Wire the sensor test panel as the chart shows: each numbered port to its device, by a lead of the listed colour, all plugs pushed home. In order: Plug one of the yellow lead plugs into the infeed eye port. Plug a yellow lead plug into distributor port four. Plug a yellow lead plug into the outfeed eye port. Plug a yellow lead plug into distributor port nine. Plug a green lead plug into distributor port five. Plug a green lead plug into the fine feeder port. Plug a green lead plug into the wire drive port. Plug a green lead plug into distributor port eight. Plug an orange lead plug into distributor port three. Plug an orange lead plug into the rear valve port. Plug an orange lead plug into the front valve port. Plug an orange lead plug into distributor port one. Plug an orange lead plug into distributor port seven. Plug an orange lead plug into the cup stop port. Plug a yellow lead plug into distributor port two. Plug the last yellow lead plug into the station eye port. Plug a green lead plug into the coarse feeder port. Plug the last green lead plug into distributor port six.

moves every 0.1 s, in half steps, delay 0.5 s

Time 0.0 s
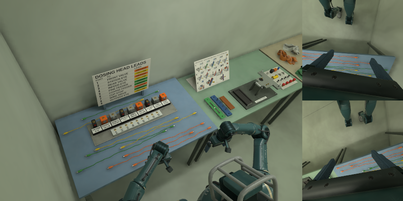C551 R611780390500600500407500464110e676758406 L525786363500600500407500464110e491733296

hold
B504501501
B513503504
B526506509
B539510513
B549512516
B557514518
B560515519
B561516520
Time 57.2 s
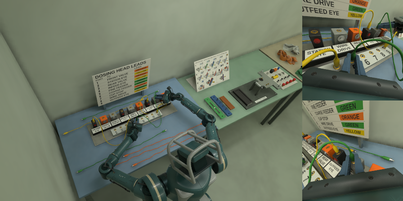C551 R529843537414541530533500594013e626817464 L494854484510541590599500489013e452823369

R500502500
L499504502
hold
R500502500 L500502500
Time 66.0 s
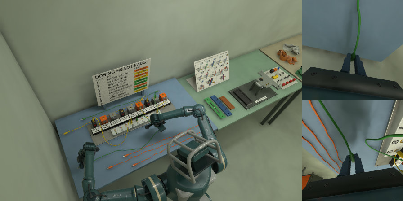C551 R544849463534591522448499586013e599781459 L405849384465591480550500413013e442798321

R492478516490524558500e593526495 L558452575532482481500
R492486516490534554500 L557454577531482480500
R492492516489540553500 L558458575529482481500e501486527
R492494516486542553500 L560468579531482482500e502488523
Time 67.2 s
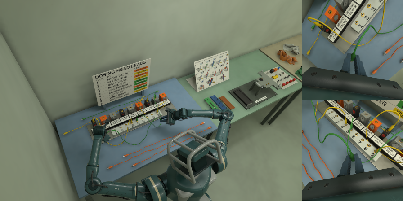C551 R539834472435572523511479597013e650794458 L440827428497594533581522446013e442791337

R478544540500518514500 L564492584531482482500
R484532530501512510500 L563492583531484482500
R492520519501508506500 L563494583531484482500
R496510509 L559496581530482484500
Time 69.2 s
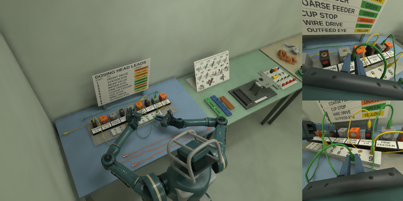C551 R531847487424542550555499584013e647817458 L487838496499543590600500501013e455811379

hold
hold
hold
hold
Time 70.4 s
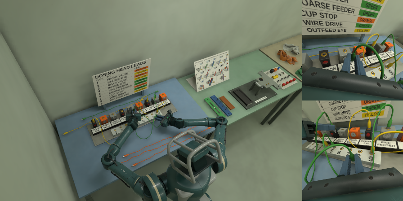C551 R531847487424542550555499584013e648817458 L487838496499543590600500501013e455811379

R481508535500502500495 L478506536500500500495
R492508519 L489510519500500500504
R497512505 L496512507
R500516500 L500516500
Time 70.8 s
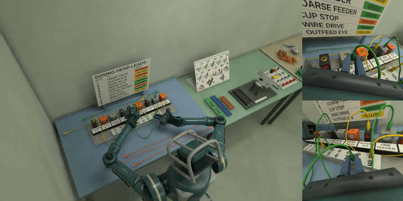C551 R528847492424542550555500584013e644816460 L484838502499542591600500501013e458811382

R500520500 L500520500
R499524502 L499524502
R499528502 L499528502e503510502
R499532502 L499532502e503508502
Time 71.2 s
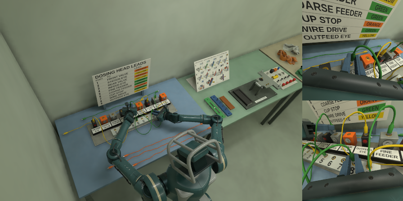C551 R523849500424542550555500583013e639816461 L479840510499542591600500501013e462810387

R499534502 L499534502e503510502
L499530502496498499500e503508502
L499526502
hold
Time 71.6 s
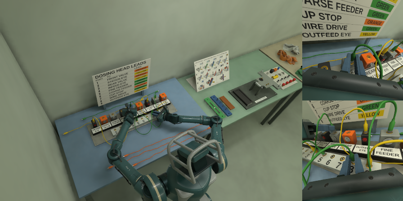C551 R523851500424541551555500583013e639818461 L480842510500541591600500501013e463812387

hold
R499520502 L499518502
R499512502 L499510502
R499504502 L499502502
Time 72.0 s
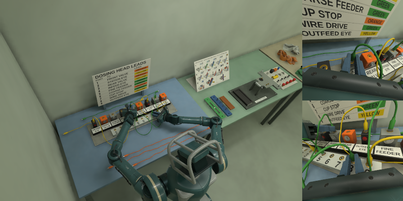C551 R523852500424540551555500583013e639820461 L480844510499540592600500501013e463813387

R499496502 L499494502
hold
hold
R500496500502500501514 L499494502502500501514
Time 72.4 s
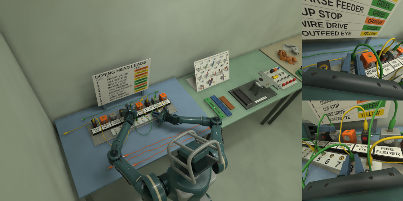C551 R523852500424540551555500583013e639820461 L480844510499540592600500501013e463813387

R500498500502500501507 L499496502502500501507
L500500500
L501506498
R500502500
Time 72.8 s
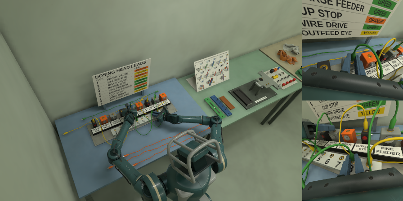C551 R523852500425543550555500583013e639818461 L480844510499542591600500501013e463812387

R500502500
hold
R503500499
R509496494e510490499 L499496490
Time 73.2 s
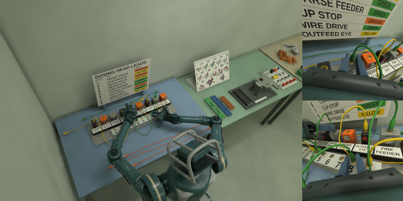C551 R523852501424542550555500583020e639819461 L480843510499542591600500501020e463811388

R518490488 L499488476
R532478481 L498474456
R544466474 L496462442
R556450475 L491446434e458468448
R562440476498500499500 L489436430494502501503
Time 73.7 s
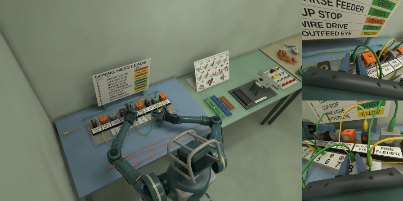C551 R524852500424542550555500583020e639819461 L480843510499542591600500501020e463812387

R568444481497500491500 L491448424482502505500
R575456485493500478503 L492470418469502510496
R586476490490500464500 L495498410454502518500
R597496492487500451495 L500518403442502522500
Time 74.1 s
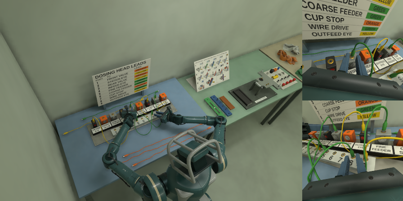C551 R531846496424542550555500583020e646816459 L479837500499542591600500502020e457811380

R601510493485500444500 L502528400434504523500
R601514493484498441500e517464485 L502530400434508523500
R601514493482494440500 L501528405438516524500
R601512493484490441500 L502526410442524522500
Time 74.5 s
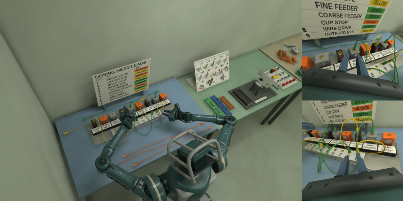C551 R547835492429551549556497583023e659806454 L476827484497555584600506500019e449799369

R594512493485480444500 L502524417445534518500e510474507
R590512495485470447500 L500524421446542517500
R587512496484462448500 L499524422447546518500
R585512495485460451500 L501524423448546516500
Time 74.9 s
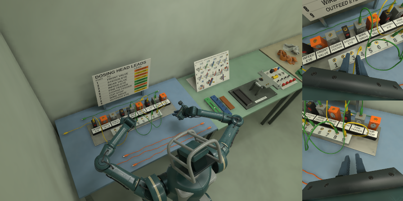C551 R568837491456579542551483585018e666797449 L476833462487584552597521490018e449789366

R584512496485458451500 L501524423449544514500
R584512496485458451500 L501526423452542514500
R583514495485460454500 L501534423459538514500
R582520497487464458500 L500542425468534512500
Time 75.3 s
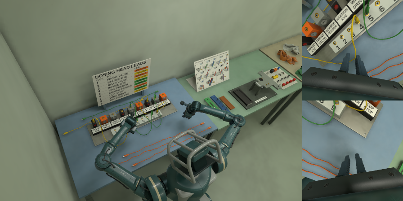C551 R588839489484595528527477593018e667794448 L476837445483597520587524457018e451784367

R580530496491468463500 L500548425475528512500
R578538495494472469500 L501550431481524511500
R571542495497476476500 L500542447486518507500e492506487
R563542496498478482500 L500530464491512503500e496504492
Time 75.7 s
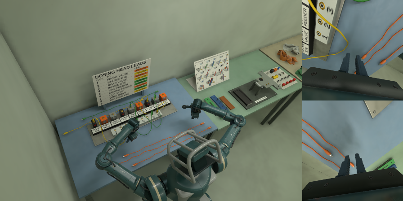C551 R606842488511598517490484598018e668794447 L476842429475596493566511426018e452784368

R544532498499484487500 L499516483
R528522497500492493500 L500508493
R513512499 L500504500
R504506501
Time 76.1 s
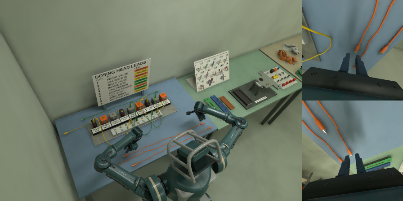C551 R623848487532594516465496594018e672797444 L476852414464592483549502413018e450787366

R499502502500500500500
hold
hold
hold
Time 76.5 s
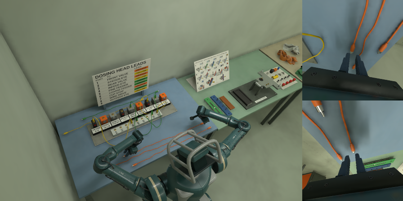C551 R631855487537591519456500590018e676800440 L476855410463591481545500411018e449787364

R496510502 L499508502499500502500
R492520504498502499500 L498520503
R492530504 L497530505
R493534503e489496509 L498534503
R497532501 L501532503
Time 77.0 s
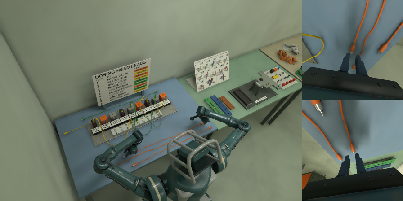C551 R631855487537591519456500590018e677800440 L476855410463591481546500411018e449787365

R500524500 L500526500
R500518500 L500516500
R500510500 L500508500
R500510500500500500500
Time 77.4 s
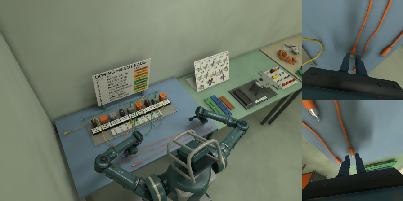C551 R630860487538591518457501590018e675800441 L476860411462591481546500411018e449789366

hold
hold
R500508500499500502493 L500506500500500500493
R500506500 L500504500
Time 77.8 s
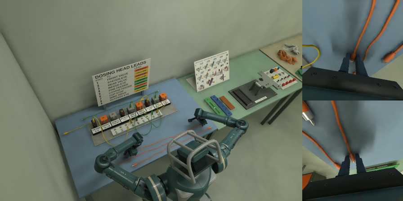C551 R630864487538591518457500590018e674800442 L476864411462591481545500411018e449792367

L498504503500500500500
R499504502 L498502503
R499504502500500500500
R499504502500500500497 L499502502500500500497
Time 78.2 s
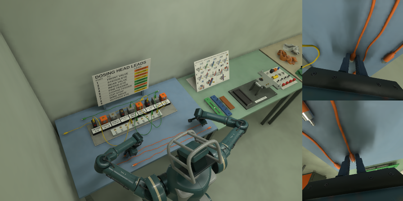C551 R630864487539590518457500590018e674800442 L476864411462591481545500411018e449792367

hold
R499502502 L499500502
R499494502 L501492503
R497480501 L502478504
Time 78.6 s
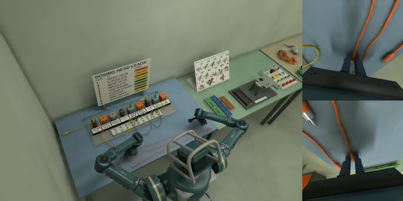C551 R630864487538591518457500590013e674800442 L476864411462590480546500411013e449792367

R489454495 L511454505
R481438489 L519438508
R476440489 L524440511
R479456491 L519456511
R489474495 L513476506
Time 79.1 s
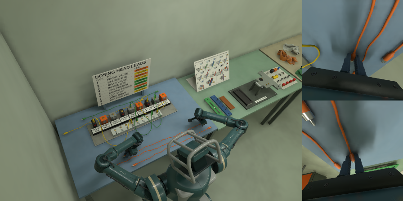C551 R630863488539591518457501590013e674800442 L476863411462590480546500411013e449792367

hold
hold
hold
R484492502501506506500 L499492504509502494500
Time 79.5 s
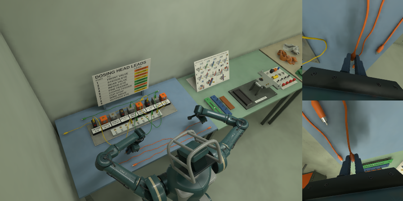C551 R626851486538591518457500590013e673798443 L480852413462590480546500411013e451787368

R469482503501514513500 L499484512516504487500
R445466507501524524500 L500472522527506475500e478494447
R426456510502532533500 L502464530537506467500
R413448512503536538500 L504458534544504462500
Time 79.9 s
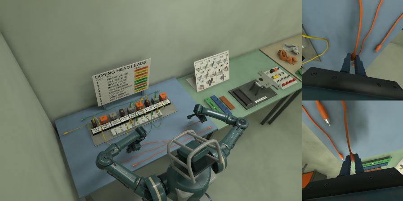C551 R625849485538591518457500590013e672797444 L481850414462590480546500411013e452785369

R408444511504538541500 L503460536547500459500
R408444511504540541500 L502468537544490460500
R407446513504538541500e470478516 L500476536542480463500
R403454515504530541500e474482514 L501484534539470463500
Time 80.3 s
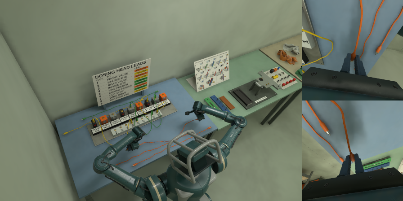C551 R616844486529595514469495595013e670795446 L481845417474597495543507410013e449785363

R399464514504522541500e474488514 L502490533539464463500
R397478513504514541500e473498515 L502494533537460462500
R395488514505506542500e476504515 L501494534534460463500
R392492514505502542500 L501494534537460462500
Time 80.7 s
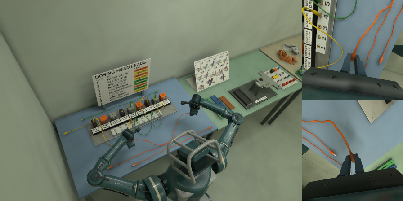C551 R597832489504599512501488599013e663791450 L481838425502596527551522417013e443789346

R393492515505502542500 L502494533536462464500
R393492515507502541500 L501498534535462466500
R392492514508500542500 L500502539531464468500
R391492516508500542500 L500514543528468473500
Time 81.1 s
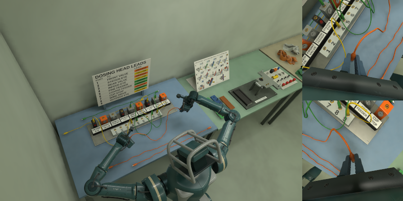C551 R575825492476596516519489598013e657788453 L482836432515582555577525442013e441795335

R392494514507502543500 L498524549523474480500
R393496515505502542500e457522517 L497536555516478487500
R398500516508500539500e453524517 L492540559511480491500
R407510517507498533500e451530515 L492540555510482492500
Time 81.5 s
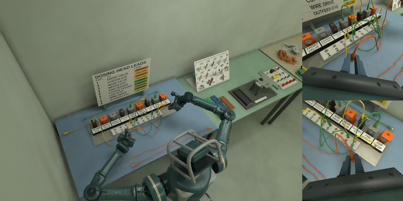C551 R552824495449584520524491597013e651791457 L482835439514561578595514472013e441800329

R420524516504498527500e453532512 L492534545509486494500
R433538518503496521500 L494524530507490497500
R439550519502494516500 L498514518e506510521
R449550519501492513500 L499506509
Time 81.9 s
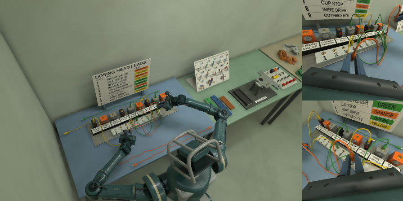C551 R529822498427564524527496596013e642795461 L482841450506547588600504491013e441808335

R456548516502494511500
R468534512502496508500
R479522506
R491510503
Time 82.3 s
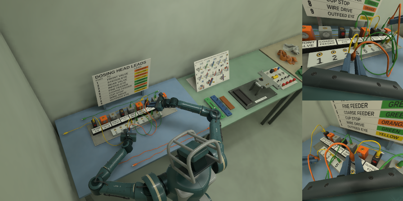C551 R512827501416549523526499597013e631802464 L481848459500542591600500500013e442816344

hold
hold
hold
hold
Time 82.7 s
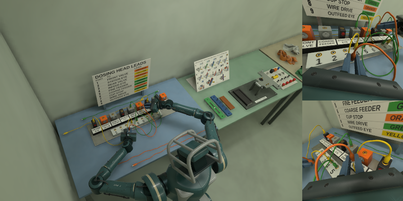C551 R504836504412543519522500598013e623811464 L480848459499542591600500501013e442816345

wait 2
R491502513 L493500514
R483502529 L484502530
R474506545 L476504547
R471506555 L471504555500498500500
R472508549 L472504549
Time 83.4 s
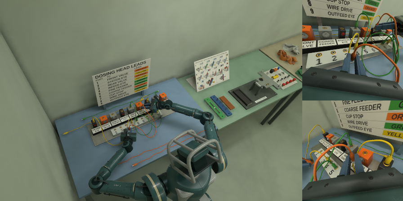C551 R503837504412543520522500598013e621812464 L480848459499542591600500501013e442816345

R480508537502500501495 L480506537501500498495
R489508519 L489510519
R497512505 L497514505e501498506
R500516500 L500516500e500502500
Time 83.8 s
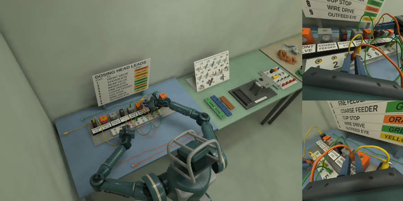C551 R499837512412543519521500598013e615814464 L477849467499542591600501501013e443816349

R500520500 L500518500
R499524502 L500524500
R500530500498500499500 L499528502
R499532502 L499532502
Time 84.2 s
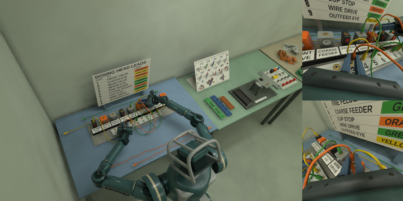C551 R495839518411542519521500598013e604817462 L473851473499542591600500501013e445817355

R497534501 L499534502
R497528501
hold
hold
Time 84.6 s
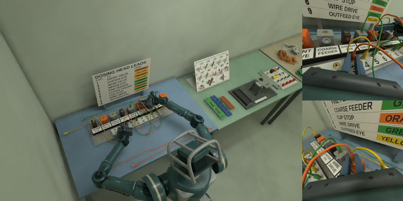C551 R495841518411541520522499598013e604819462 L473853473499541591600500501013e445818354

R497520501 L499520502
R497512501 L499512502
R497504501 L499504502
R499496502 L499496502
hold
R500496500
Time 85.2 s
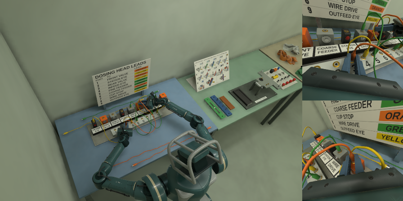C551 R495843518411540520522500598013e604820462 L473854473499539592600501501013e445820354

hold
hold
R500496500500500500515 L499496502500498500514
R500498500500500500507 L499498502500498500507
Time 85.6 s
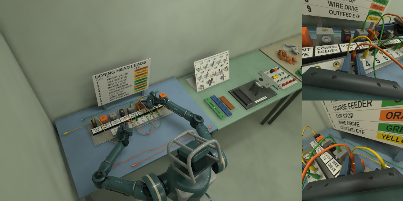C551 R495843518411542519521500598013e604819462 L473854473499542591600500501013e445819354

L500504500500500500500
R500508500 L500506500
hold
hold
